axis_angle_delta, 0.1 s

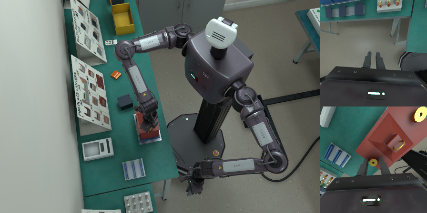R 404 -50 162, 0 0 -100, -93 -36 0, 34. L 450 360 156, 37 13 -92, -42 -86 -29, 13. Base. Camera 780 498 1748, -28 -35 -89, -80 60 2

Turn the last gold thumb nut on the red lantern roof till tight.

right position: 0.0 0.0 -0.1; rotation: 0.01 0.00 1.00 26.7
left position: 0.0 0.0 0.0
base: 0.0 0.0 0.0
